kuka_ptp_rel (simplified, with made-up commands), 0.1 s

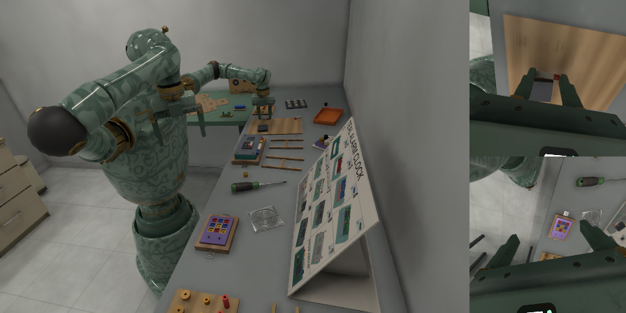R joints 147 49 -91 126 -90 121 -86, 346 -182 1082, -1 0 -100, 82 57 -1, 110. L joints 90 92 -80 113 121 -104 -32, 408 484 851, 0 2 -100, 100 8 0, 43. Torso joints 203. Base. Camera 750 -757 1404, -34 79 -51, 94 33 -12

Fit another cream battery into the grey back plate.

L: PTP_REL {A1 0.77, A2 -1.06, A3 1.86, A4 2.37, A5 2.78, A6 -3.57, A7 11.01}
L: GRIP(37.5)
